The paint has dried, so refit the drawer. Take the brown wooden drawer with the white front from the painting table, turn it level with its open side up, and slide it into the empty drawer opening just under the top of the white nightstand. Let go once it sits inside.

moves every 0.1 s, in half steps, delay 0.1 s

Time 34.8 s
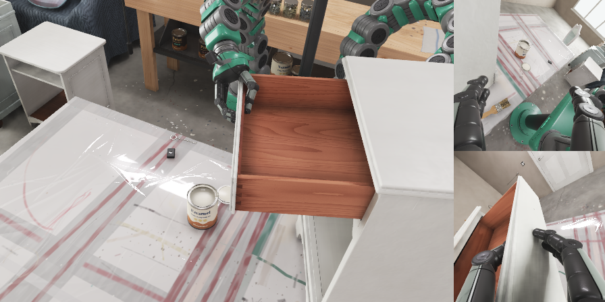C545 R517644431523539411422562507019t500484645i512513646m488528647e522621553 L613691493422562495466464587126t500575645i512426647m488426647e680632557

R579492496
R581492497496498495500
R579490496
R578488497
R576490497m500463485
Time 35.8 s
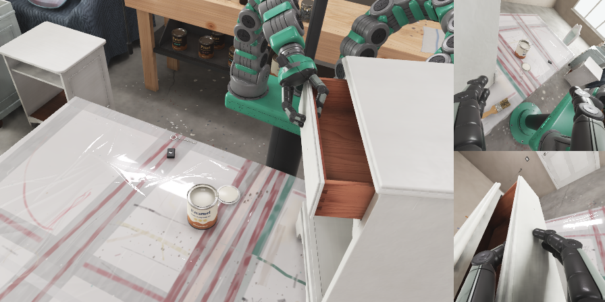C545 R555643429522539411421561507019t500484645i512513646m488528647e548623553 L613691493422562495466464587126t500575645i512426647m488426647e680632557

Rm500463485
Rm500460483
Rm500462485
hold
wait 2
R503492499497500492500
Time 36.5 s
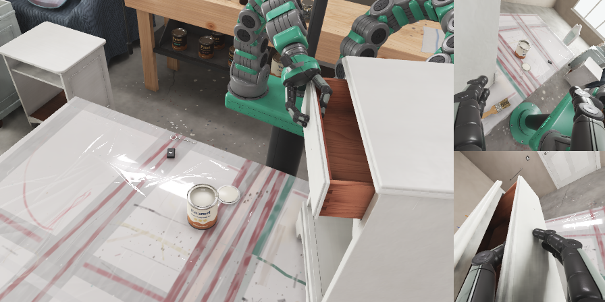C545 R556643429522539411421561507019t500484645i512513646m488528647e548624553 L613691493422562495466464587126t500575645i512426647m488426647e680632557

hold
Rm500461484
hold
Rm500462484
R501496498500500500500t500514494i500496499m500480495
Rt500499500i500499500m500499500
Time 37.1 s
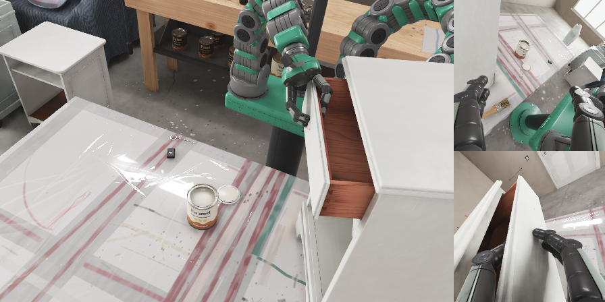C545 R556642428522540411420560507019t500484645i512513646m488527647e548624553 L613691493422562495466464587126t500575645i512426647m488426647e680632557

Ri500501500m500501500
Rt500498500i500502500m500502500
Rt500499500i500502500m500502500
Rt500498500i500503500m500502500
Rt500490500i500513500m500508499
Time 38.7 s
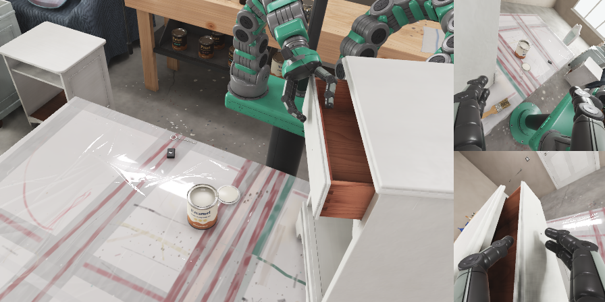C545 R555637428522539411421561507050t500466645i512533647m488534647e546623552 L613691493422562495466464587126t500575645i512426647m488426647e680632557

R448494478494492477500
R454522467493492469500
R472540458492492467500
R490550454491492469500
R512546459494494477500
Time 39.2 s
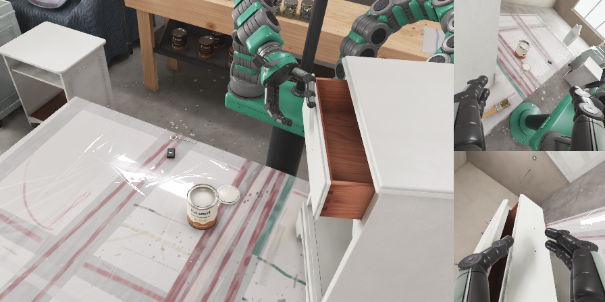C545 R545637422536528411436577499050t500466645i512533647m488534647e530624546 L613691494422562495466464587126t500575645i512426647m488426647e680632557

R532538469497498485500e510528472
R548522482497500492500
R563514487t500497501
R568508490 L500500500
R565506491t500495502
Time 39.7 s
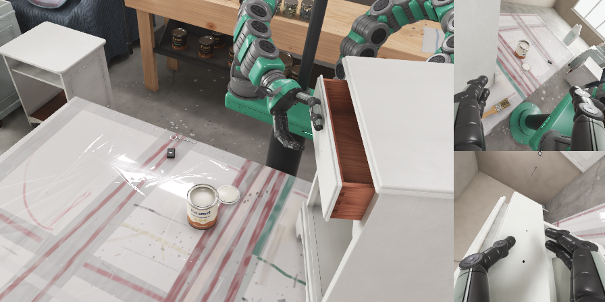C545 R553645414541520411448585494047t500469645i512533647m488534647e531630539 L613691493422562495466464587126t500575645i512426647m488426647e680632557

R556504493 L500500500
R544502493t500493502
R533500497
R523500499t500493501
R516500499t500493501
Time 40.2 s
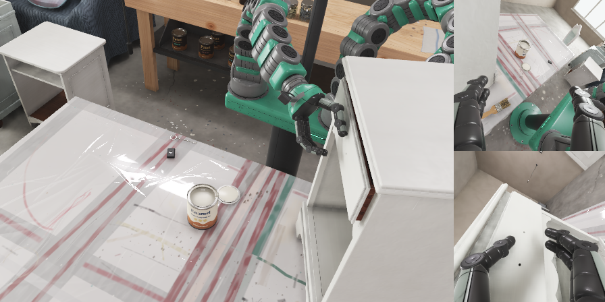C545 R565646412541520411448585494048t500468646i512533647m488534647e539632537 L613691494422562495466464587126t500575645i512426647m488426647e680632557

R511498501
R511500501t500492501
R511500501t500491501
Rt500491500
Rt500491500
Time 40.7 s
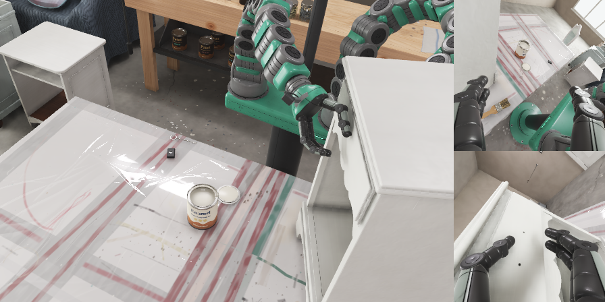C545 R566647412541519411448585495049t500468646i512533647m488534647e540632537 L613691494422562495466464587126t500575645i512426647m488426647e680632557

hold
R503498504t500486500i500505500m500504500
R495498506t500479500i500511500m500510500
R480496512t500471498i500516500m500515500
R463496519t500467497i500518500m500518500
R447496524t500473496
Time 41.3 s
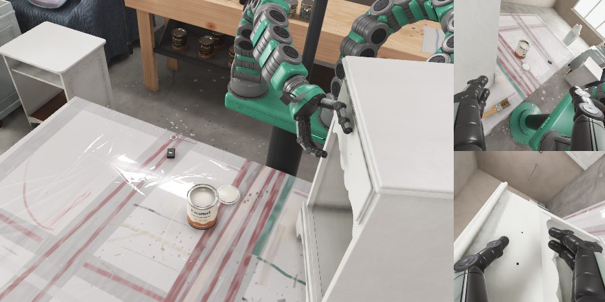C545 R564647413541520411448585495072t500453645i512542647m488541647e538631538 L613691494422562495466464587126t500575645i512426647m488426647e680632557

R432496528t500497500
R426500529t500510502 L500500500
R425502531t500514503e459490524
R429500529t500509502
R435500525
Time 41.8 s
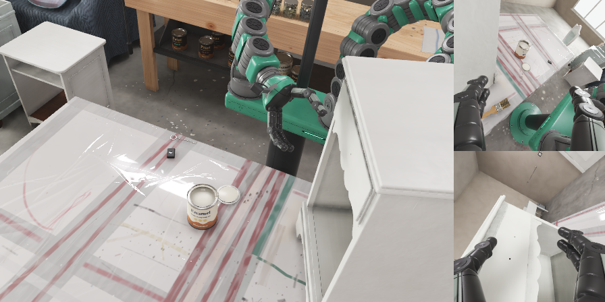C545 R547646420541519411447585494097t500440645i512554647m488554647e528627545 L613691493422562495466464587126t500575645i512426647m488426647e680632557

R451500520
R468500515t500501500
R482500509
R492500503
hold
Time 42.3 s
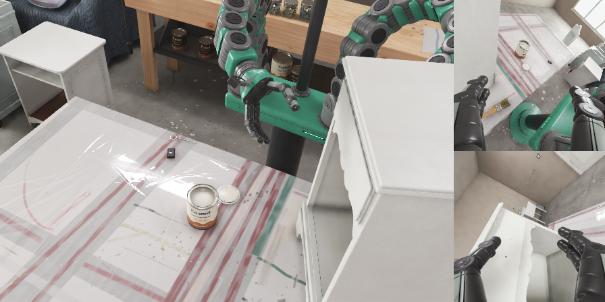C545 R536646425541520411447585494093t500445646i512554647m488554647e521626548 L613691494422562495466464587126t500575645i512426647m488426647e680632557

hold
hold
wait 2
R497502501
hold
hold
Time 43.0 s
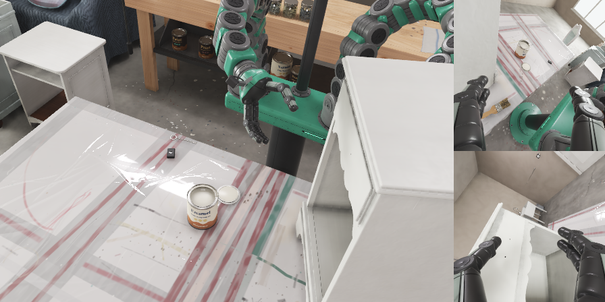C545 R535647425541520411447585494092t500445646i512554647m488554647e521626548 L613691494422562495466464587126t500575645i512426647m488426647e680632557

hold
hold
hold
hold
hold
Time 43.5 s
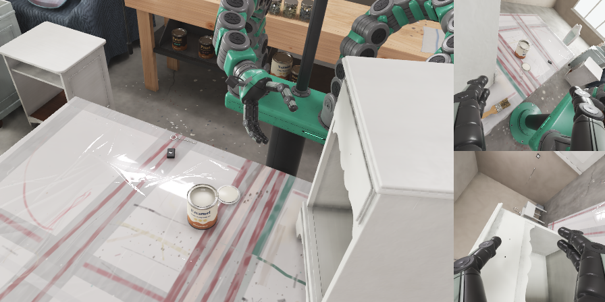C545 R535647425541520411447585494092t500445646i512554647m488554647e521626548 L613691494422562495466464587126t500575645i512426647m488426647e680632557

hold
hold
hold
hold
hold
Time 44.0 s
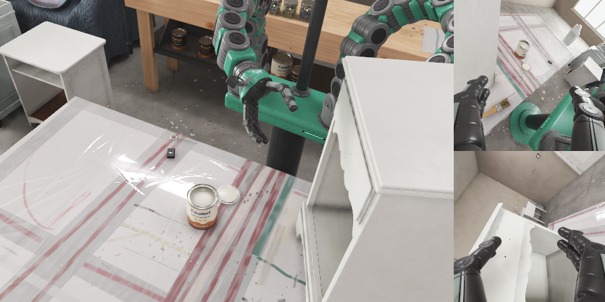C545 R535647425541520411447585494092t500445646i512554647m488554647e521626548 L613691494422562495466464587126t500575645i512426647m488426647e680632557

done
